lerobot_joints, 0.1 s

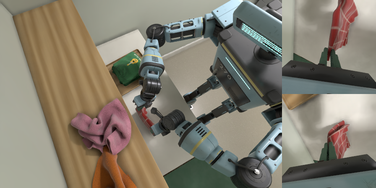R joints 95 28 -77 95 -119 81 149, 576 -95 182, 35 12 -93, -93 -9 -36, 3. L joints 118 19 -108 94 -105 66 -4, 558 48 180, 35 -5 -93, -93 -10 -35, 11. Torso joints 451. Base. Camera 670 116 1044, -15 -31 -94, -91 42 0
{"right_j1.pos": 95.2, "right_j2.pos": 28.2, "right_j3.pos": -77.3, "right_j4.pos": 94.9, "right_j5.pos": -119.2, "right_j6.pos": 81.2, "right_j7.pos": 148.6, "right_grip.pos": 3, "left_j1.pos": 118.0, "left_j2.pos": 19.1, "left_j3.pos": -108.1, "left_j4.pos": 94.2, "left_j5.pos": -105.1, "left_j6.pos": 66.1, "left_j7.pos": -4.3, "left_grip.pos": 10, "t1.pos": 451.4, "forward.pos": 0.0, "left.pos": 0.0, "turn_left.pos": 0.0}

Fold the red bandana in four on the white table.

{"right_j1.pos": 95.8, "right_j2.pos": 28.9, "right_j3.pos": -77.0, "right_j4.pos": 96.9, "right_j5.pos": -122.5, "right_j6.pos": 79.9, "right_j7.pos": 149.9, "right_grip.pos": 0, "left_j1.pos": 119.5, "left_j2.pos": 19.6, "left_j3.pos": -108.6, "left_j4.pos": 96.4, "left_j5.pos": -109.4, "left_j6.pos": 66.1, "left_j7.pos": -1.4, "left_grip.pos": 6, "t1.pos": 451.4, "forward.pos": 0.0, "left.pos": 0.0, "turn_left.pos": 0.0}
